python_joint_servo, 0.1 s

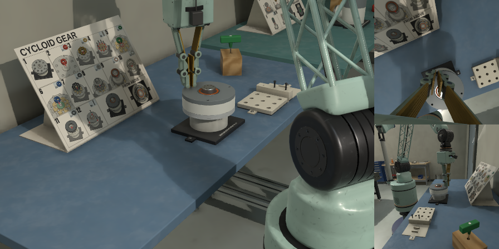R joints 101 25 116 0 40 -2, -98 -635 139, 0 0 -100, -99 17 0, 7. Torso joints 31. Base. Camera 691 471 653, -52 -73 -44, -81 58 -2
arm.servo_j([1.770, 0.433, 2.016, 0.002, 0.693, -0.030])
arm.gripper.move(0.007)
torso.move(0.031)
base.move(0.000, 0.000, 0.000)

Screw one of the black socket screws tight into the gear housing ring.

arm.servo_j([1.770, 0.433, 2.017, 0.002, 0.692, 0.305])
arm.gripper.move(0.000)
